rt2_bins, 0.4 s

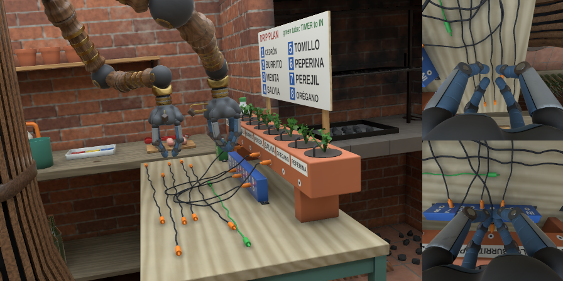R 665 32 136, 5 -1 -100, 68 73 3, 2, tips 0 -10 177, 9 1 176, 1 11 177, -11 -2 177. L 464 137 120, 1 -1 -100, -75 -66 0, 27, tips 0 23 179, 23 0 179, 0 -23 179, -23 0 179. Base. Camera 402 -1271 434, 15 97 -20, 98 -17 -9

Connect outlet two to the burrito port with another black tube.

0 129 128 128 128 128 128 255 128 123 132 136 128 134 128 135 134 120 128 134 104 139 80 128 129 141 220 128 128 128 128 128 128 128 128 128 128 128 128 128 128 128
